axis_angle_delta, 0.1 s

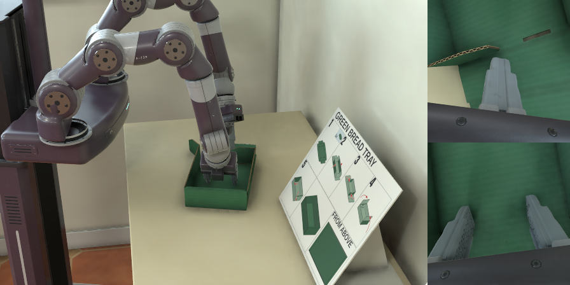R 429 -1 20, 0 56 -83, 100 -1 0, 64. L 435 156 40, 17 -52 -84, -81 41 -42, 0. Base. Camera 635 -1638 980, -12 88 -46, 99 13 -1

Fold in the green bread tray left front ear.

right position: 0.0 0.0 -0.7; rotation: -0.86 -0.50 0.00 0.6; gripper: 6.4
left position: -3.0 3.4 1.0; rotation: 0.21 -0.22 -0.95 6.8; gripper: 0.0
base: 0.0 0.0 0.0
